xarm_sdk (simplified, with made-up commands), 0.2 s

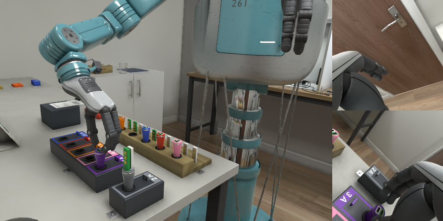R 550 -234 97, 1 3 -100, 33 94 3, 32, tips 16 24 124, 24 71 125, 6 71 125. L 464 92 310, 0 0 -100, -100 0 0, 96, tips 15 12 123, 21 -106 124, 4 -106 125. Base. Camera 947 70 313, -89 -36 -28, -39 92 4
right.set_servo_cartesian([550.3, -234.2, 97.1, 178.0, -0.3, 160.8])
right.set_gripper_position(282)
right.move_thumb(15.6, 23.7, 124.1)
right.move_index(24.3, 70.5, 125.3)
right.move_middle(6.4, 70.6, 125.0)
left.set_servo_cartesian([463.7, 92.1, 310.1, 180.0, 0.0, -90.0])
left.set_gripper_position(850)
left.move_thumb(15.2, 12.0, 123.1)
left.move_index(21.2, -105.7, 124.2)
left.move_middle(4.1, -106.2, 125.3)
base.move(0.0, 0.0, 0.0)

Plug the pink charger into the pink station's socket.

right.set_servo_cartesian([521.8, -206.8, 105.3, 178.5, -0.3, 160.3])
right.set_gripper_position(284)
right.move_thumb(14.7, 23.5, 124.1)
right.move_index(24.3, 70.3, 125.2)
left.set_servo_cartesian([463.7, 92.1, 309.8, 180.0, 0.0, -90.0])
base.move(0.0, 0.1, 0.0)
